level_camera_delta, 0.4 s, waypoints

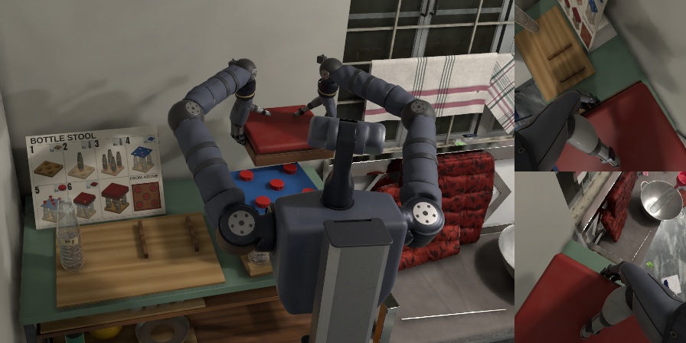R 218 924 1794, -62 78 7, 76 59 27, 96, tips 15 -12 123, 21 104 124, 4 107 125, -12 106 122, -28 104 102. L 37 921 1745, 60 72 34, 70 -68 22, 96, tips 15 12 123, 21 -104 125, 4 -107 125, -12 -107 121, -28 -104 102. Base. Camera 1255, 3 53 85, 100 -5 0

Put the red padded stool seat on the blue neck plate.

R478498405498495505492t500500500i500487503m500484501r499491503 L505497409501499495493t500500500i499513503m499516502r500507502l500500500 B500500500
